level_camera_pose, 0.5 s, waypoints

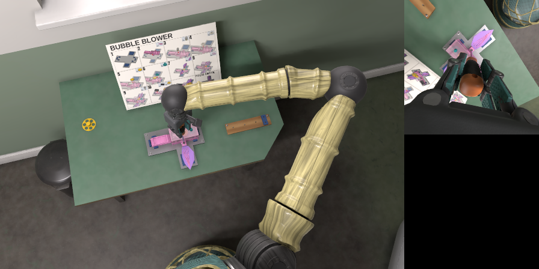R -80 1191 469, 0 100 0, -70 0 -72, 30. Base. Camera 2141, 0 94 35, 100 0 0
R480798367500600500430500428030 B500500500

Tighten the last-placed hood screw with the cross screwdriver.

R480799368500600500403500477020
